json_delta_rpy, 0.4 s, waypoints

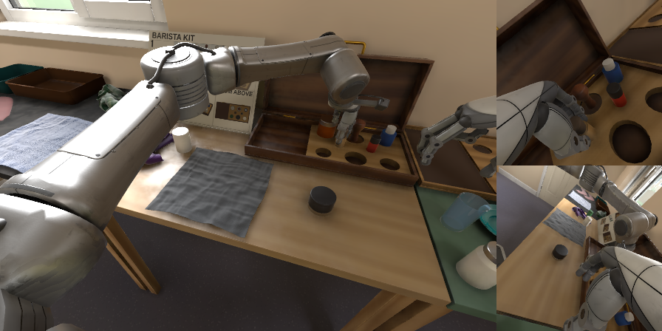R 539 -248 163, 0 0 -100, 21 98 0, 75, tips 11 5 134, 26 97 135, 7 97 135, -11 43 71. L 743 -77 57, 1 -3 -100, -97 25 -1, 21, tips 15 -30 134, 26 -67 136, 7 -66 135, -11 -46 60. Base. Head 17 41. Camera 136 23 431, 71 22 -66, 29 -96 0

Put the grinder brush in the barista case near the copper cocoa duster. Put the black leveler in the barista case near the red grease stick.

{"right": {"thumb": {"thumb_x": 0.4, "thumb_y": -0.2, "thumb_z": 0.0}, "index": {"index_x": 0.0, "index_y": 0.2, "index_z": 0.0}, "middle": {"middle_x": -0.1, "middle_y": 0.0, "middle_z": 0.0}, "ring": {"ring_x": 0.0, "ring_y": 0.0, "ring_z": 0.1}}, "left": {"position": {"x": 0.0, "y": -0.2, "z": 0.7}, "grip": 0.23, "thumb": {"thumb_x": -0.1, "thumb_y": 1.5, "thumb_z": 0.1}, "index": {"index_x": 0.2, "index_y": -2.2, "index_z": 0.3}, "middle": {"middle_x": 0.0, "middle_y": -2.1, "middle_z": 0.3}, "ring": {"ring_x": 0.0, "ring_y": 0.8, "ring_z": 0.5}}, "base": {"forward": -0.4, "left": -0.3, "turn_left": 0.0}}
